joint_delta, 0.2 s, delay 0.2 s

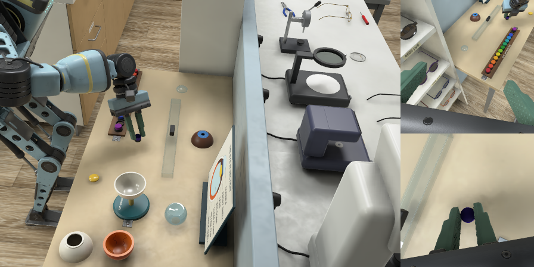R joints 141 66 -121 116 -115 85 109, 504 -432 911, 27 -41 -87, -84 -54 -1, 20. L joints 107 46 -26 130 -85 89 7, 411 139 1201, 46 -67 -58, -89 -38 -27, 110. Torso joints 383. Base. Camera 636 -1373 1781, 4 74 -67, 100 1 7

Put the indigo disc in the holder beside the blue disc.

R506432528551589618731492 L496501500502498498500500 T502 B500500500
